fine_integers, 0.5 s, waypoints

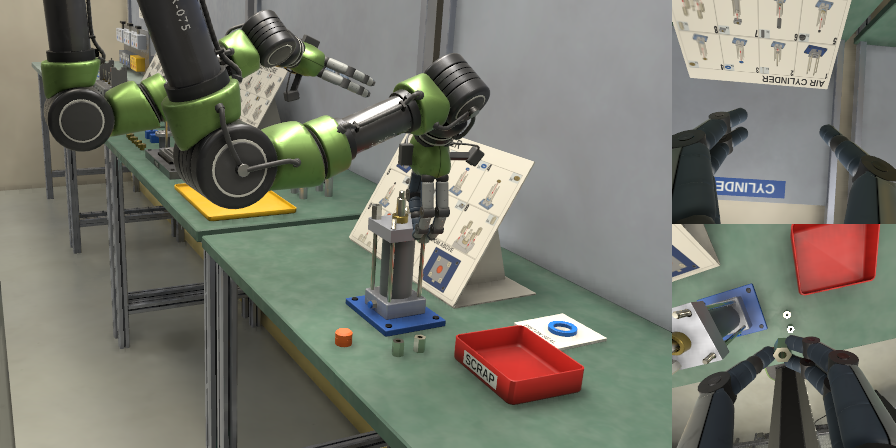R 542 -122 205, 0 1 -100, -17 -99 -1, 9, tips 0 -18 145, 12 10 147, -12 7 146. L 616 277 374, 92 0 -40, 0 100 1, 80, tips 0 49 146, 12 -48 147, -12 -48 147. Base. Camera -93 -1102 569, 42 85 -30, 90 -43 4
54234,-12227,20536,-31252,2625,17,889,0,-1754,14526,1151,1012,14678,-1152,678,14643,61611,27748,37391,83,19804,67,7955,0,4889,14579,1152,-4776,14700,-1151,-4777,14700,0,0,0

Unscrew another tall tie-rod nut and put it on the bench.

47858,-13054,8167,-31305,2676,49,0,0,-1228,14377,1152,323,14386,-1151,479,14577,61681,27808,37339,71,19816,64,7992,0,4904,14611,1151,-4810,14700,-1152,-4809,14700,-14,-11,0
